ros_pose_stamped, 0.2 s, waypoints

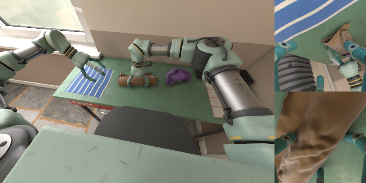R 496 80 759, 0 0 -100, -98 -18 0, 106, tips 0 -60 146, 53 31 146, -53 31 147. L 450 305 848, 1 -64 -76, 100 1 0, 103, tips 0 60 147, 51 -30 147, -51 -30 147. Base. Head 10 56. Camera 96 15 1247, 55 9 -83, 17 -99 0
right_pose: {position: {x: 0.4962, y: 0.0796, z: 0.7593}, orientation: {x: 0.769, y: -0.639, z: 0.000, w: 0.002}}
right_gripper: {position: 0.1057}
right_thumb: {thumb_x: 0.0000, thumb_y: -0.0604, thumb_z: 0.1462}
right_index: {index_x: 0.0529, index_y: 0.0306, index_z: 0.1464}
right_middle: {middle_x: -0.0529, middle_y: 0.0306, middle_z: 0.1467}
left_pose: {position: {x: 0.4498, y: 0.3051, z: 0.8480}, orientation: {x: 0.660, y: 0.669, z: -0.242, w: 0.243}}
left_gripper: {position: 0.1026}
left_thumb: {thumb_x: 0.0000, thumb_y: 0.0596, thumb_z: 0.1467}
left_index: {index_x: 0.0511, index_y: -0.0297, index_z: 0.1468}
left_middle: {middle_x: -0.0512, middle_y: -0.0297, middle_z: 0.1471}
base: {forward: 0.0000, left: 0.0000, turn_left: 0.000}
head: {pan: 0.173, tilt: 0.976}

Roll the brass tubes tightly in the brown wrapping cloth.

right_pose: {position: {x: 0.4968, y: 0.0794, z: 0.7572}, orientation: {x: 0.769, y: -0.639, z: 0.001, w: 0.002}}
right_gripper: {position: 0.1054}
right_thumb: {thumb_x: 0.0000, thumb_y: -0.0603, thumb_z: 0.1462}
right_index: {index_x: 0.0532, index_y: 0.0307, index_z: 0.1463}
right_middle: {middle_x: -0.0532, middle_y: 0.0308, middle_z: 0.1463}
left_pose: {position: {x: 0.4498, y: 0.3052, z: 0.8480}, orientation: {x: 0.660, y: 0.669, z: -0.242, w: 0.243}}
left_gripper: {position: 0.1031}
left_thumb: {thumb_x: 0.0000, thumb_y: 0.0598, thumb_z: 0.1466}
left_index: {index_x: 0.0514, index_y: -0.0298, index_z: 0.1468}
left_middle: {middle_x: -0.0515, middle_y: -0.0299, middle_z: 0.1470}
